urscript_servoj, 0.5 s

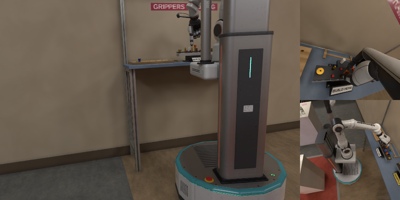R joints -17 -11 128 -53 43 53, 543 73 996, 5 -4 -100, 95 -32 6, 0, tips 31 51 177, 31 85 181, 8 57 91, -14 54 84, -30 53 77. Torso joints 455. Base. Camera -1214 513 934, 98 -4 -21, -5 -100 -5
servoj([-0.3029, -0.1954, 2.2363, -0.9189, 0.7450, 0.9216])
rq_move(255)
set_thumb([0.031, 0.051, 0.177])
set_index([0.031, 0.085, 0.181])
set_middle([0.008, 0.057, 0.091])
set_ring([-0.014, 0.054, 0.084])
set_little([-0.030, 0.053, 0.077])
set_torso([0.455])
set_base([0.000, 0.000, 0.0000])

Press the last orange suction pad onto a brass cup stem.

servoj([-0.3228, -0.1834, 2.2353, -0.9671, 0.7684, 0.9512])
set_thumb([0.032, 0.060, 0.175])
set_index([0.030, 0.077, 0.178])
set_middle([0.008, 0.056, 0.091])
set_base([0.000, 0.000, 0.0001])
